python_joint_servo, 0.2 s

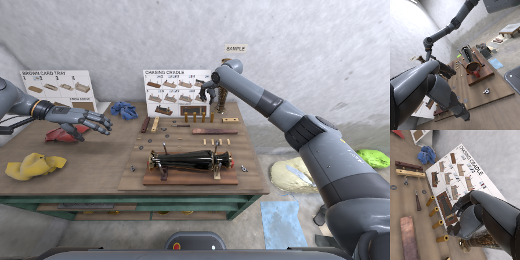R joints 68 35 -51 70 69 -62 3, 737 -67 187, 0 0 -100, 77 64 0, 33, tips 16 22 123, 26 72 125, 6 71 125, -13 40 66. L joints 1 75 16 99 127 -90 -65, 457 388 225, 4 -25 -97, -17 95 -26, 96, tips 17 10 123, 29 -103 125, 6 -104 125, -18 -103 121. Torso joints 626. Base. Head 0 47. Camera 131 0 601, 68 0 -73, 0 -100 0
right.servo_j([1.183, 0.611, -0.883, 1.227, 1.208, -1.082, 0.046])
right.gripper.move(0.033)
right.move_thumb(0.016, 0.022, 0.123)
right.move_index(0.026, 0.072, 0.125)
right.move_middle(0.006, 0.071, 0.125)
right.move_ring(-0.013, 0.040, 0.066)
left.servo_j([0.025, 1.311, 0.280, 1.736, 2.212, -1.575, -1.137])
left.gripper.move(0.096)
left.move_thumb(0.017, 0.010, 0.123)
left.move_index(0.029, -0.103, 0.125)
left.move_middle(0.006, -0.104, 0.125)
left.move_ring(-0.018, -0.103, 0.121)
torso.move(0.626)
base.move(0.000, 0.000, 0.000)
head.move(0.001, 0.821)

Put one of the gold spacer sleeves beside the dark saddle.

right.servo_j([1.144, 0.594, -0.898, 1.215, 1.182, -1.038, 0.039])
right.move_ring(-0.013, 0.040, 0.067)
